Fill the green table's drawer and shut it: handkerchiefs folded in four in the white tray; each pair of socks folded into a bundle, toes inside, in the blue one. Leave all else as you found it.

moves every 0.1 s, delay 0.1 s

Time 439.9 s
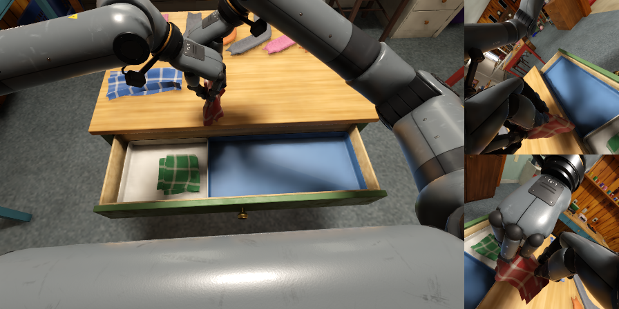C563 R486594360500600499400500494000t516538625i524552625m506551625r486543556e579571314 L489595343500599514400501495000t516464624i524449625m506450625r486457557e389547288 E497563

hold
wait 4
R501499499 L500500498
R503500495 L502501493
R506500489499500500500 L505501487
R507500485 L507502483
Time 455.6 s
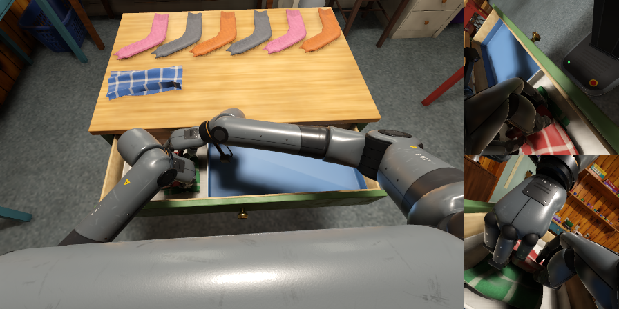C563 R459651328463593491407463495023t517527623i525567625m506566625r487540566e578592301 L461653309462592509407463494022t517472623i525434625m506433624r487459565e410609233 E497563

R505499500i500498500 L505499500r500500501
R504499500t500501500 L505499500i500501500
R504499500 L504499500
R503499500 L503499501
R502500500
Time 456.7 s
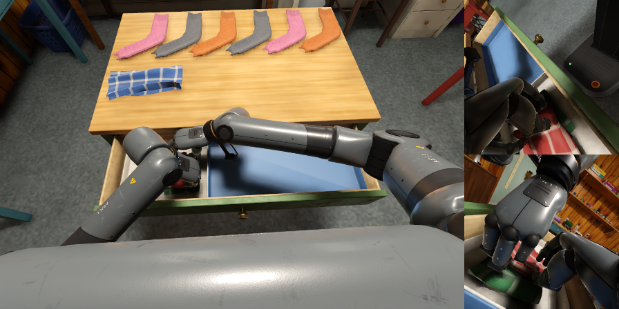C563 R462650328464593491407464495022t517527623i525566625m506566624r487540566e580591301 L464652309463593509407464494023t517473623i525434625m506434624r487460567e411610234 E497563

R506486500501500494500 L507487500500500494500
R507484501502500493500 L507485500499500493500
R508483501502500493500 L508483499498500493500
R508481501503500493500 L509481498498499493500
R508480501503500493500 L509481498497499493500e508504501
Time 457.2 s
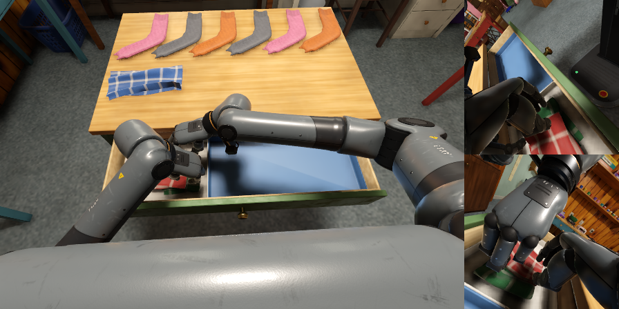C563 R467642329476597494403476494022t517527623i525566625m506566624r487540566e584584305 L469643309475597507403476494023t517473623i525434625m506434624r487460567e413611235 E497563

R509481502503500493500 L509481498497499492500e509505502
R510482502503501493500 L510483499497500492500e508504504
R512484502502501494500 L512485500498500494500e508504505
R514486502501500495500 L514487501499500495500
R515488502501499495500 L516488502500500495500
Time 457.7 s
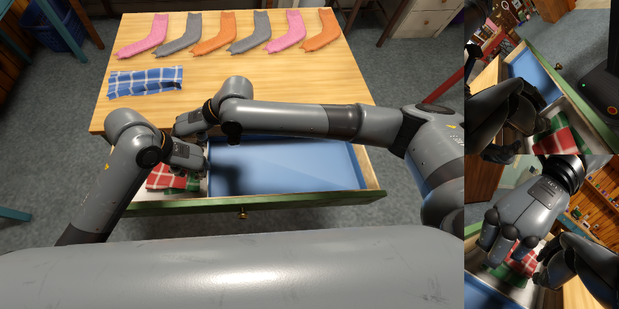C563 R473633330488599499401488495022t517527623i525566625m506566624r487540566e588578307 L475634309488599503401488494023t517473623i525434625m506434624r487460567e418613237 E497563

R516489502500499496500 L517489502500500496500
R517490502500500496500 L517490502500500496500
R517491502500500496500 L517492502501500496500
R516493502500500496500 L517493502501500496500
R516495502500500496500 L516494502500500497500
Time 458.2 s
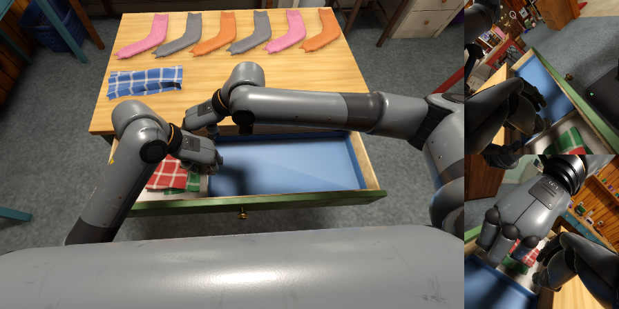C563 R482627331496600500400496494022t517527623i525566625m506566624r487540566e593572307 L484629310496600504400496494023t517473623i525434625m506434624r487460567e421615241 E497563

R514496502500500497500 L514496502500500497500
R512497501500500498500 L512497502500500497500
R507498500 L507498501
hold
hold
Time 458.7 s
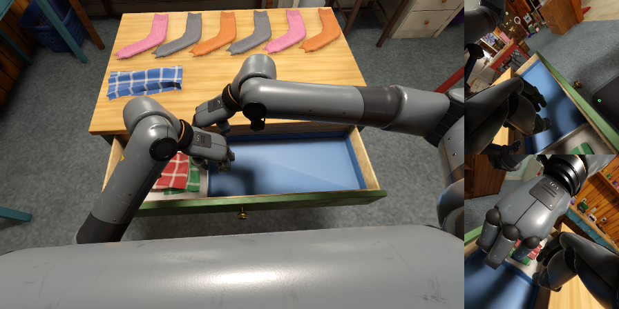C563 R488626332499600501400499494022t517527623i525566625m506566624r487540566e596570306 L490627311500600504400500494023t517473623i525434625m506434624r487460567e424615243 E497563

hold
hold
R502497503t500497500i500503500m500503500 L493497499500499500500t500503500i500496500m500497500
R505494505t500491500i501509500m500509500 L486495498t500509500i501491500m500491500
R506492507t500490500i501509500m500509500 L481493499500499500500t500509500i501491500m500491500e497499493
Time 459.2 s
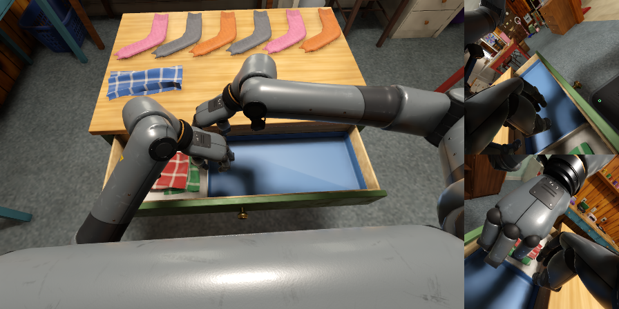C563 R488625332499600500400499494023t517527623i525567625m506567624r487540566e596570306 L489626311500600504400500494024t517473623i525433625m506433624r487460567e423615243 E497563

R507491507t500493500 L479492499499499500500
R509489508 L477491500499498500500
R509488509i500501500 L475491501499498500500
R509488510 L473490502499498500500
R509489509 L472490503499498501500
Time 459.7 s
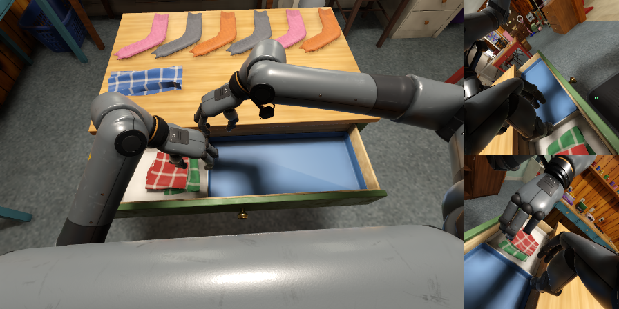C563 R493619337499600501400499494041t517518623i526576625m506576624r487540566e599565305 L476622311500600503400501490041t517482623i526424625m506424624r487460567e420614239 E497563

R508489508e503489501 L472491505499498501500e483493502
R508490508 L472491506499498500500e478490502
R507491507 L471492506499498500500e473487502
R505493505 L471493507499498500500e475487502
R503496503 L471494508499498500500e474484502
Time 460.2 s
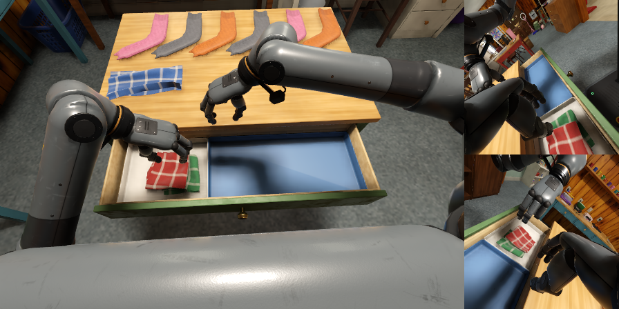C563 R497614341500600500400500494042t517517623i526576625m506576624r487540566e601561305 L461617313500600501401500487042t517482623i526424625m506424624r487460567e408608240 E497563

L472494510499498500500e478485502
L472494512500498500500
L472495514500498500500
L473496516500498501500e484487508
L474495518500498501500e481483510
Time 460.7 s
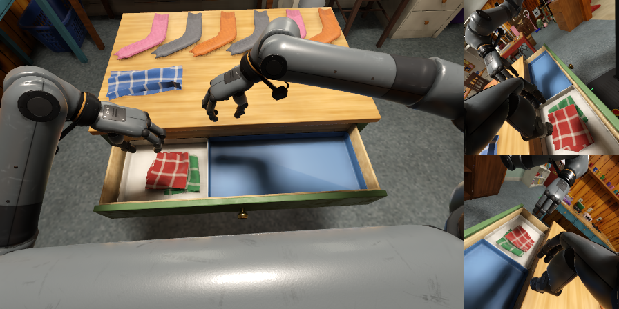C563 R498613342500600500400500494042t517517623i526576625m506576624r487540566e601561305 L445614319501600500401501483042t517482623i526424625m506424624r487460567e400602242 E497563

L474495520500498500500e487488512
L475496521500498500500
L476496522
L478496522500498500500
L479497522
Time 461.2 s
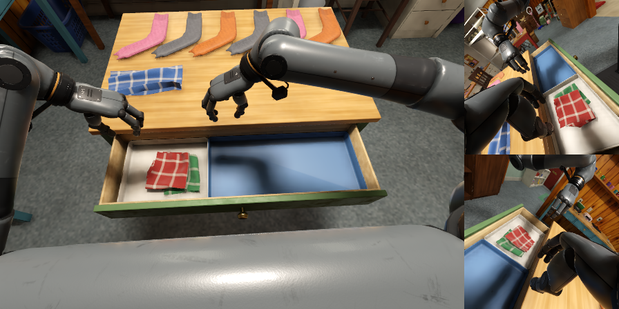C563 R498613342500600500400500494042t517517623i526576625m506576624r487540566e601561305 L432612330500600500402500480042t517482623i526424625m506424624r487460567e395597250 E497563

L480498521501498501500
L483499520
L485499519500499500500
L487499518500499500500
L489499515
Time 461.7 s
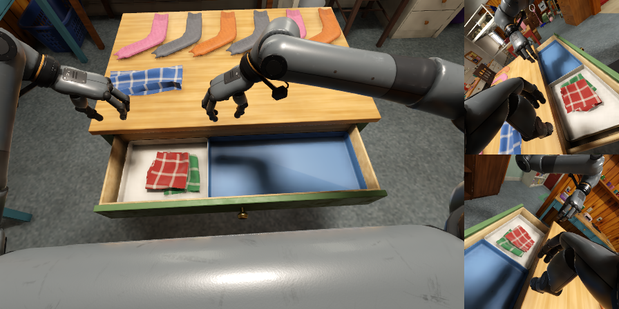C563 R498613342500600500400500494042t517517623i526576625m506576624r487540566e601561305 L423611340500600500403500478042t517482623i526424625m506424624r487460567e394594257 E497563

L493499509
hold
hold
hold
B504500501
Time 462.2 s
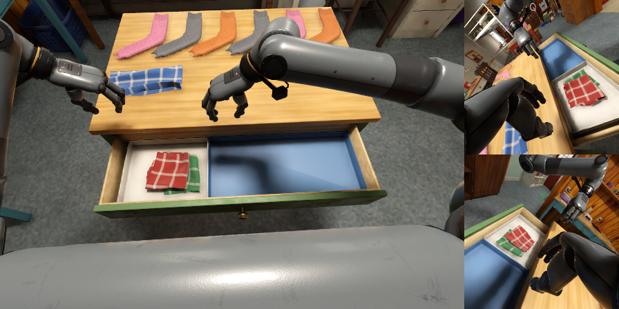C563 R498613342500600500400500494042t517517623i526576625m506576624r487540566e601561305 L420611345500600500403500477042t517482623i526424625m506424624r487460567e394593260 E497563

B516500505
B531500510
B545501514
B553501516
B553501516
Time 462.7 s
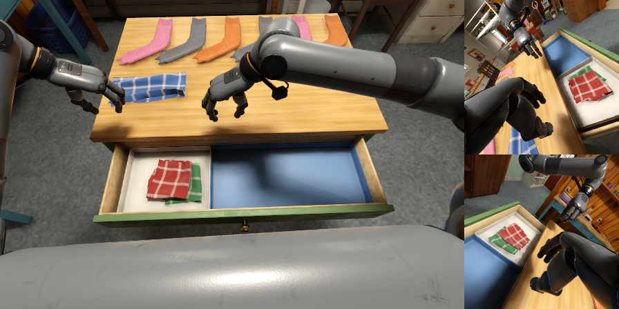C563 R498613342499600501400500494042t517517623i526576625m506576624r487540566e601561306 L420611345500600501403500477042t517482623i526424625m506424624r487460567e393593261 E497563

B548501513
B537500511
B521500506
hold
hold
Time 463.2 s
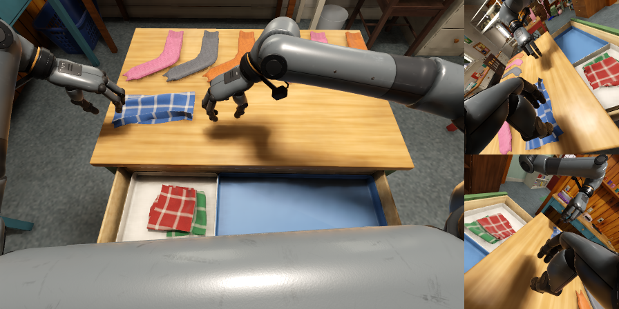C563 R498614341500600500400500494042t517517623i526576625m506576624r487540566e602561304 L420611344500600500403500477042t517482623i526424625m506424624r487460567e394593259 E497563

hold
hold
hold
L500501501
R500499499
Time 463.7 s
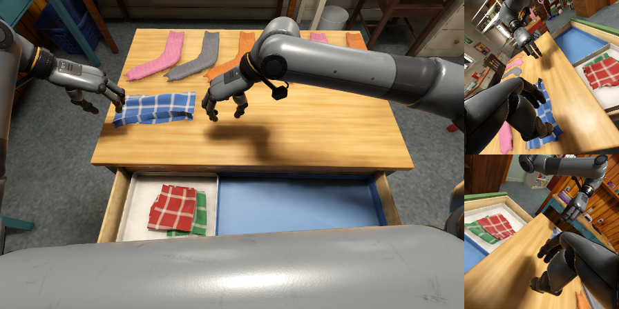C563 R498614342500600500400500494042t517517623i526576625m506576624r487540566e602561305 L420611344500600500403500477042t517482623i526424625m506424624r487460567e394593260 E497563

hold
hold
hold
R494500502501500500500 L503500507500501500500
R487500503 L507500513500502500500
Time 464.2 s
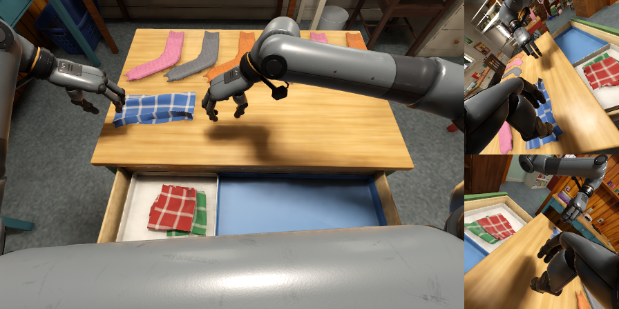C563 R497613342500600500400500494042t517517623i526576625m506576624r487540566e601561306 L420611345500600500403500477042t517482623i526424625m506424624r487460567e394592261 E497563

R482501505502501500500 L510501518500503500500
R480501507502501500500 L511503521500503500500
R478501506503501500500 L512503523500503500500
R476501506503501500500 L513504523500504500500
R474501506503501500500 L514505522501504500500
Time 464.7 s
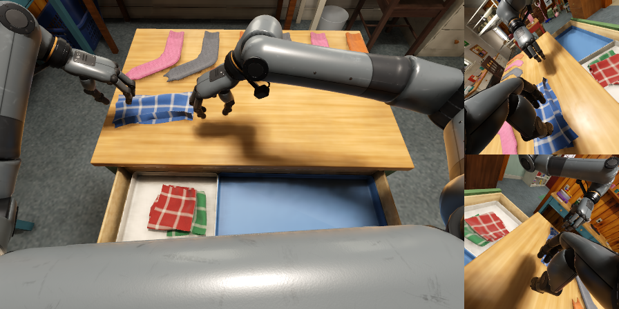C563 R487614345500600504400500496042t517517623i526576625m506576624r487540566e592563311 L426612355500600499401500483042t517482623i526424625m506424624r487460567e398590273 E497563

R473502506503501500500 L514507522501504500500
R471502506503501500500 L514508522500504500500
R471502506503501500500 L514509520500504500500
R471503505503501501500 L514509519501504500500
R470502505 L513510517501504499500
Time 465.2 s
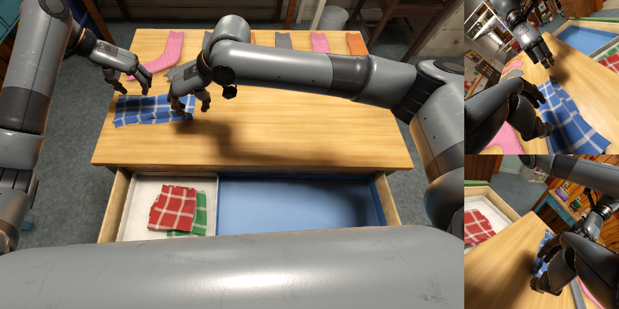C563 R472615348501600509400501497042t517517623i526576625m506576624r487540566e578566317 L433617367500600499400500491042t517482623i526424625m506424624r487460567e404588284 E497563

R470502505502500501500 L512512514501503499500
R470503505502500501500 L511514512501503499500
R471504504502500501500 L509514510500503499500
R472504503502500502500 L507512508500502499500
R473503503 L504508504
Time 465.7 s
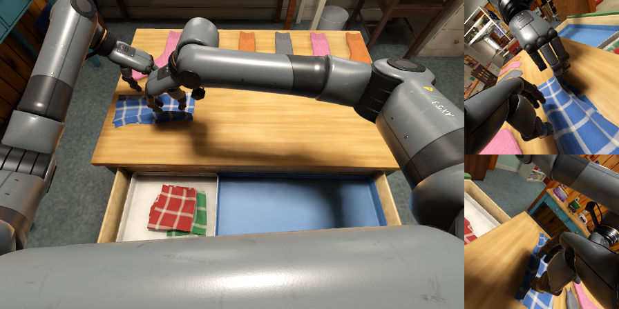C563 R456617351499599512400499497042t517517623i526576625m506576624r487540566e564568319 L439624374502600499400502497042t517482623i526424625m506424624r487460567e410586290 E497563

R475503503502500501500
R477503502
R479503502501500501500
R481503502501500501500e483497500
R485503501501500501500
